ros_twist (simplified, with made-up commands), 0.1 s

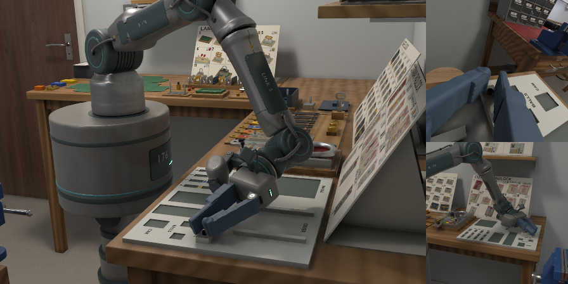R 460 -498 39, -47 -82 -34, -87 50 1, 12. Base. Camera 748 -1232 423, -32 90 -29, 95 32 -3

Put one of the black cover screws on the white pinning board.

twist: {linear: {x: 0.000, y: 0.000, z: 0.000}, angular: {x: 0.00, y: 0.00, z: 0.00}}
gripper: {position: 0.024}
cmd_vel: {linear: {x: 0.000, y: 0.000}, angular: {z: 0.00}}
